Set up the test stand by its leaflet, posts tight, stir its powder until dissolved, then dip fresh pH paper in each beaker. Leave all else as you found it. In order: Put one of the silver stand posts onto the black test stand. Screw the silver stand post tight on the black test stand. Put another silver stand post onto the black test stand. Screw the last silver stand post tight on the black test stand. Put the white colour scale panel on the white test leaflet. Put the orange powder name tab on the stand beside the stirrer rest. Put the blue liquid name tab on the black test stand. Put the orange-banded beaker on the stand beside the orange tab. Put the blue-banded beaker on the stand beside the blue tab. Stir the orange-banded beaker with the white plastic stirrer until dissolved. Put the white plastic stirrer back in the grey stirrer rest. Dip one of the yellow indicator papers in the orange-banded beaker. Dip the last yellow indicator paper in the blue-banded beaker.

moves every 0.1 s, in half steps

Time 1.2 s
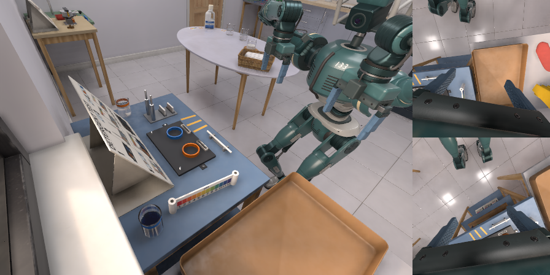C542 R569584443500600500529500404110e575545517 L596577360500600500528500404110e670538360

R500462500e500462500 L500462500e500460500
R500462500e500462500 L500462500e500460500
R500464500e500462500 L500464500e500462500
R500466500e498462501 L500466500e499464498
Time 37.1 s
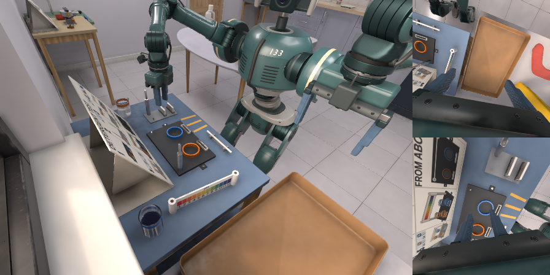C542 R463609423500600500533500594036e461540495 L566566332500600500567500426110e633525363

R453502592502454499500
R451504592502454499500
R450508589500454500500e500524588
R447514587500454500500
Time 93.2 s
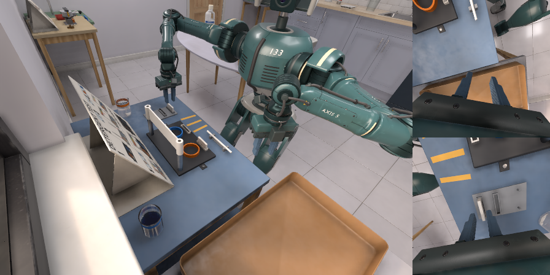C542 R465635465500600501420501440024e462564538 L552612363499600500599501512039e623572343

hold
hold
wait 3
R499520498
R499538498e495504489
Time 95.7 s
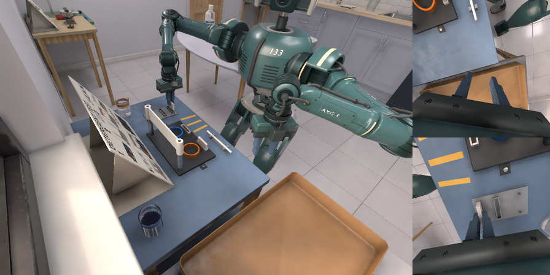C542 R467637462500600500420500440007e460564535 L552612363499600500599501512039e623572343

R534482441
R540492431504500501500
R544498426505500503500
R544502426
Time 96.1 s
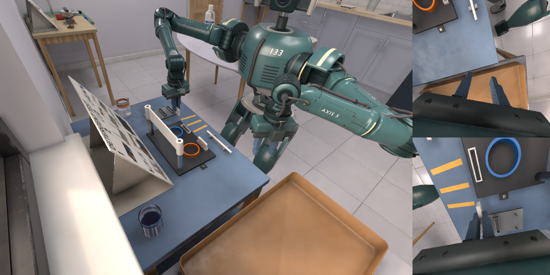C542 R476636446498600504420501440007e455559516 L552612363499600500599500512039e623572343

R544506426501500502500
R542506426503500503500e502488397
R538508434
R533506444503498503500
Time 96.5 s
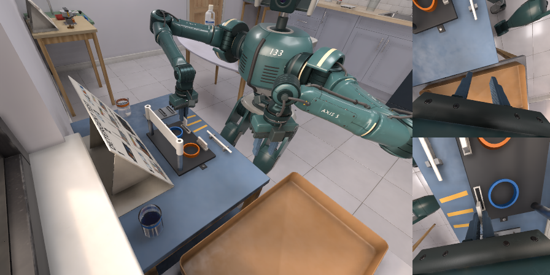C542 R485637431496600507420501440007e455557494 L552612363499600500599501512039e623572343

R524504461
R514502477
R505502490
hold
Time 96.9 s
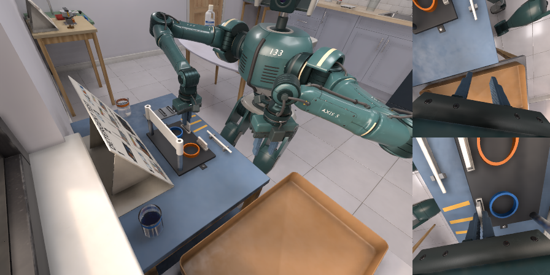C542 R487638427495600507420501439007e457558486 L552612363499600500599501512039e623572343

hold
R500500500
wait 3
R499504502
R497510503501502502500
R497514503
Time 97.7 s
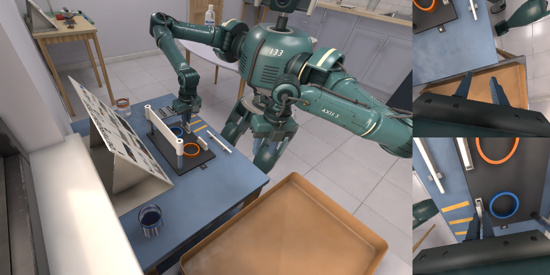C542 R487639427495600507420500440007e457558486 L552612363499600500599501512039e623572343

R498514501
R501508498
R505502494499500498500
R503502495492500494500
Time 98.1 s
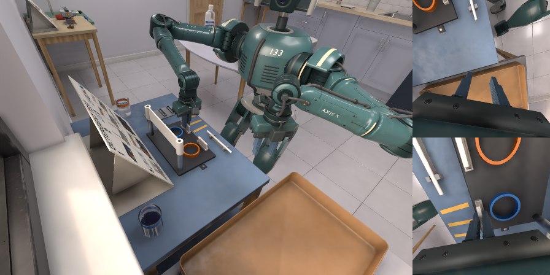C542 R487641427496600507420501440007e457560485 L552612363499600500599501512039e623572343

R500504500486500490500
R500508500489500491500
R500510500
R500510500
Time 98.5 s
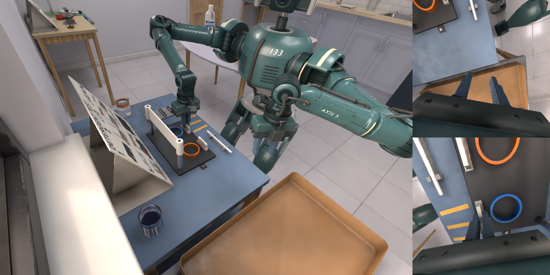C542 R487643427500600501420501440007e455562490 L552612363499600500599501512039e623572343

R500508500
hold
hold
R500504500500500500517
hold
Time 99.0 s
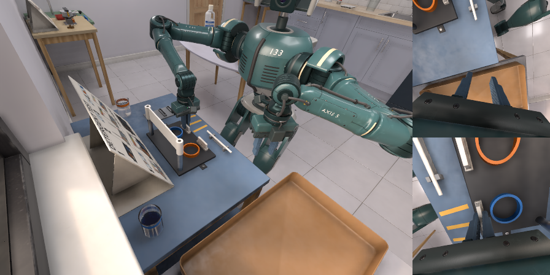C542 R487643427500600500420501440008e455562490 L552612363499600500599501512039e623572343

hold
hold
R498496501
R498478501
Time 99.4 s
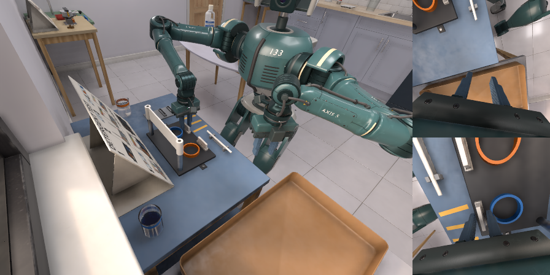C542 R487643427500600501420501440024e455562490 L552612363499600500599501512039e623572343

R497460503500498500540
R476454516500488500540e500474534
R449458530500474500540e498478555
R425468542500462500540
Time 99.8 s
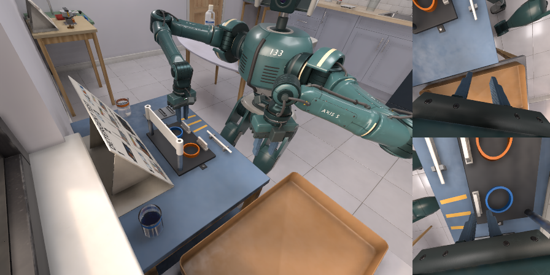C542 R481634430500600500426500432024e455558497 L552612363499600500599501512039e623572343

R410478547500456500540
R403484546500452500540
R401486547501450502540
R400488543501450502540
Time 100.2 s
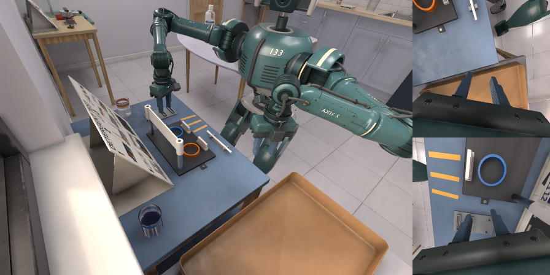C542 R461630441500600500454500411046e455559514 L552612363499600500599501512039e623572343

R400488541502450499539
R399490537502450499500e506500525
R397490534501450502500
R396488530501450502500
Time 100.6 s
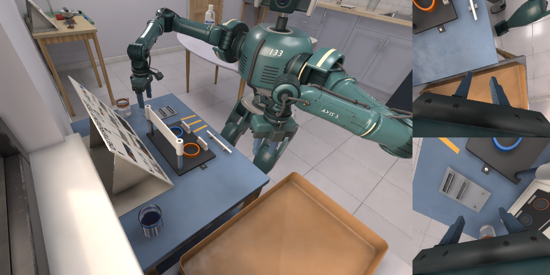C542 R438628449500600500490500401082e456561521 L552612363499600500599501512039e623572343

R397490525500450500500
R405492517500452500500
R418492511501454502500
R441494506501462502500
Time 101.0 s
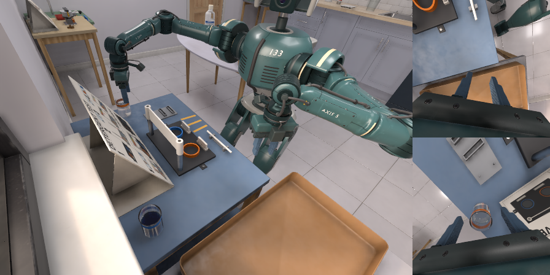C542 R417626454501600501526500403085e455562517 L552612363499600500599501512039e623572343

R465496500499474502500
R485498498501486502500
hold
R499500498
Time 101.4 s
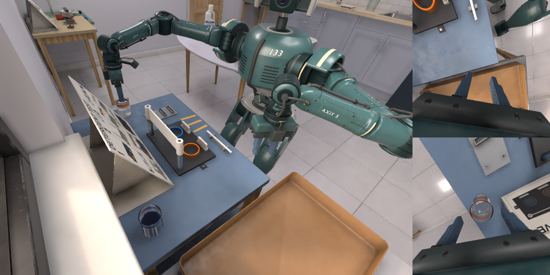C542 R413625454500600501538500407085e455562515 L552612363499600500599501512039e623572343

hold
hold
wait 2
R500524500
R498548499
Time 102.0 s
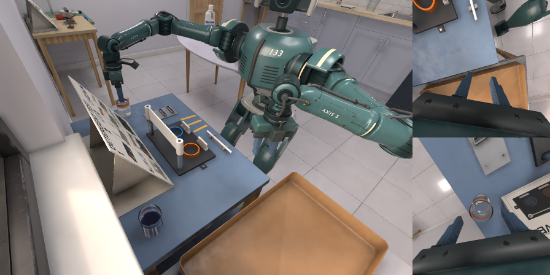C542 R413627454500600501538501407085e455563515 L552612363499600500599501512039e623572343

R498552499
R499542498498500501500
R500534500
R500526500e499502496
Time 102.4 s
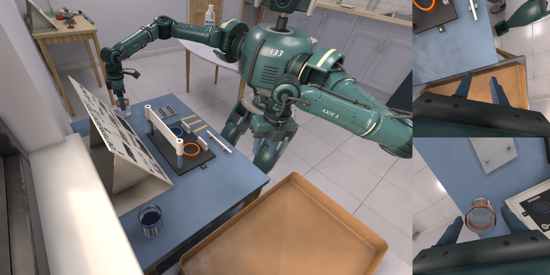C542 R412637453500600500538500407085e454567514 L552612363499600500599501512039e623572343

R500518500
R500508500
hold
R498502501
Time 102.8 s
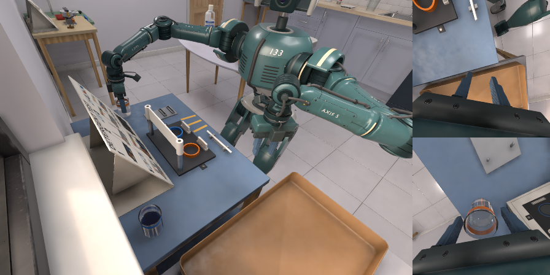C542 R412639453500600500538500407085e454567514 L552612363499600500599501512039e623572343

R498500501500500500460
R500500500500500500460
R500500500500500500460
R500500500500500500460
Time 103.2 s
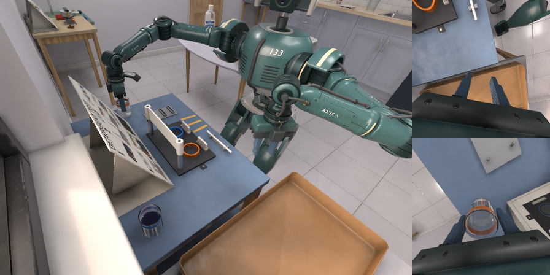C542 R412639454500600500538500407061e454567513 L552612363499600500599501512039e623572343

R500500500500500500460
R500500500500500500490
R500500500500500500490
R500500500500500500490
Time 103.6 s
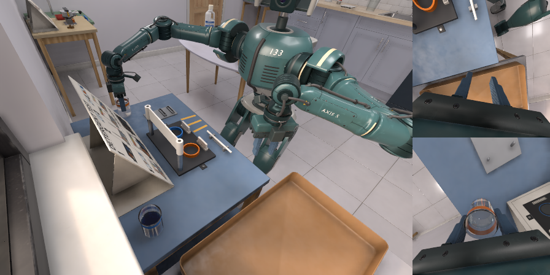C542 R412639454500600500538500407058e454567513 L552612363499600500599501512039e623572343

hold
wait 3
R500480500
R504462501
R523452501
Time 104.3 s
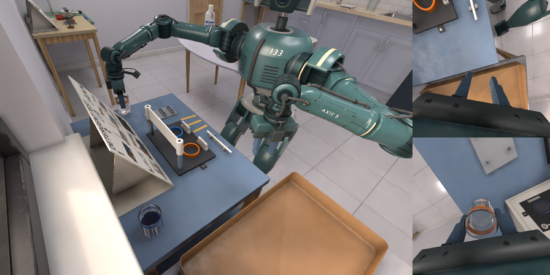C542 R413634454500600500538500407058e454566514 L552612363499600500599501512039e623572343

R547456502500498500500
R567466492499494498500
R578476476499494498500
R579484465502494499500
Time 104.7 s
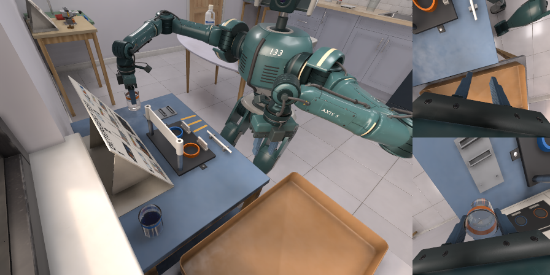C542 R428628451500600500541500409058e456562520 L552612363499600500599501512039e623572343

R579490459502494499500
R578494455499494498500e498488480
R576496454499494498500e498486471
R575500452500494500500e496488461
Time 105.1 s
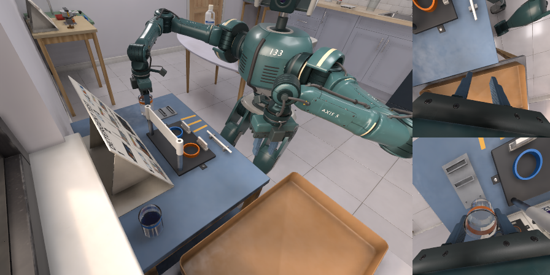C542 R445627441500600500545500411058e455560515 L552612363499600500599500512039e623572343

R575502450500494500500e496492453
R574502448500492500500e497492451
R571504447499492498500e499492444
R570504443499494498500
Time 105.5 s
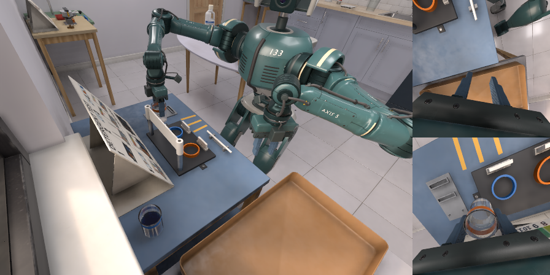C542 R461627429501600501550500413058e455558504 L552612363500600500599500512039e623572343

R568504443500494500500
R568504443500494500500
R565504440498494501500
R565504438498494501500
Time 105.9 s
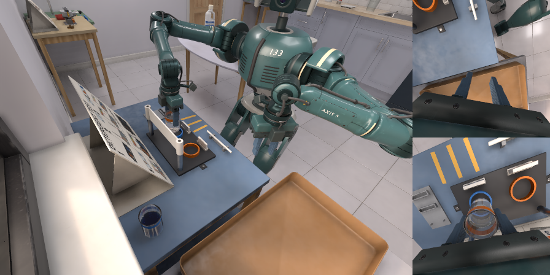C542 R476629416500600500554500416058e456558489 L552612363499600500599501512039e623572343

R564504436499494498500
R562502435499494498500e525500423
R558502436500494500500e530496426
R550502439500494500500e531500432
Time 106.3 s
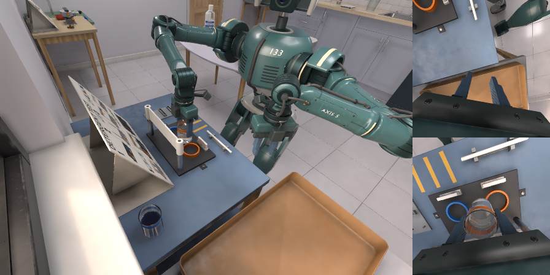C542 R489629402500600501557500418058e462558472 L552612363499600500599501512039e623572343

R542500445500494500500
R528498460498494501500
R516498476
R507498489
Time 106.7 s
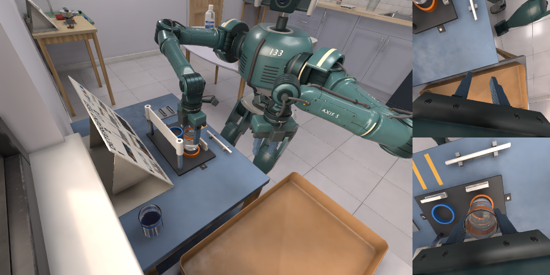C542 R494629394500600500560500420058e466559462 L552612363499600500599501512039e623572343

hold
R499498498
hold
hold
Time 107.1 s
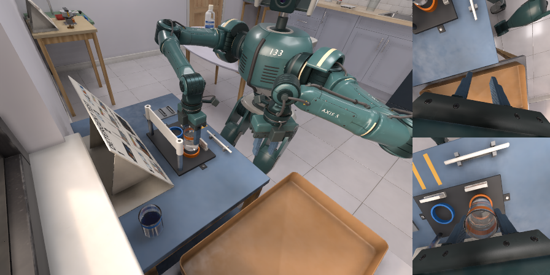C542 R494629394500600500560500420058e467559462 L552612363499600500599501512039e623572343

hold
hold
hold
R501504502
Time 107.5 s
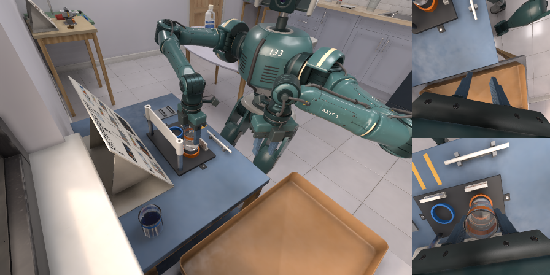C542 R494629394500600500560500420058e467559462 L552612363499600500599501512039e623572343

R501512502
R498520501
R500526500
R500524500
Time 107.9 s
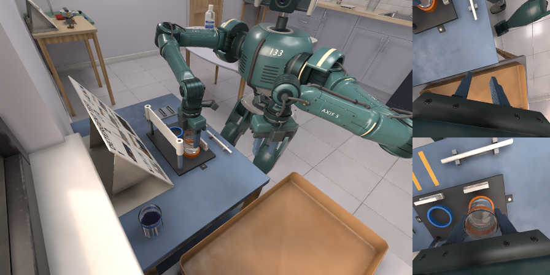C542 R494634394500600500560500420058e467561462 L552612363499600500599501512039e623572343

R500518500
R500512500
R500508500
hold
